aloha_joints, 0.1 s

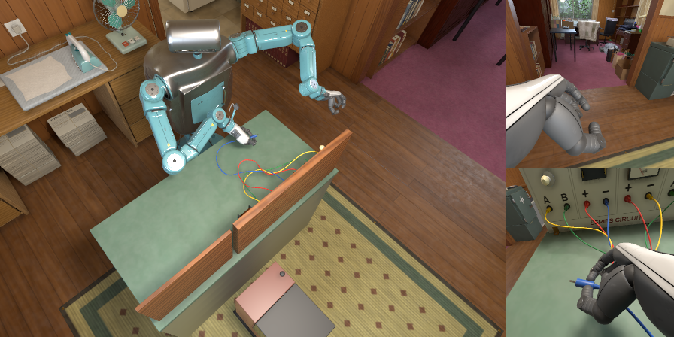R joints 75 24 -87 133 19 -86 140, 425 52 85, 9 71 -70, 94 -29 -17, 1, tips 18 35 106, 20 57 108, 6 44 64. L joints 125 58 -125 106 -139 83 -14, 625 442 160, 70 6 -71, 7 -100 -1, 14, tips 17 -26 107, 17 -68 108, 6 -43 75. Torso joints 203. Base. Camera 1045 -599 1294, -35 38 -86, 68 73 4
[2.177, 1.020, -2.176, 1.846, -2.428, 1.455, -0.252, 0.15, 0.017, -0.026, 0.107, 0.017, -0.068, 0.108, 0.006, -0.043, 0.075, 1.312, 0.425, -1.519, 2.329, 0.324, -1.494, 2.435, 0.01, 0.018, 0.035, 0.106, 0.020, 0.057, 0.108, 0.006, 0.044, 0.064, 0.203, 0.000, 0.000, 0.000]

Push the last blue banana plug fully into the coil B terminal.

[2.176, 1.019, -2.176, 1.845, -2.428, 1.455, -0.252, 0.15, 0.017, -0.026, 0.107, 0.017, -0.068, 0.108, 0.006, -0.044, 0.074, 1.343, 0.515, -1.395, 2.353, 0.487, -1.553, 2.483, 0.00, 0.019, 0.044, 0.102, 0.021, 0.047, 0.102, 0.006, 0.045, 0.063, 0.203, 0.000, 0.000, 0.000]
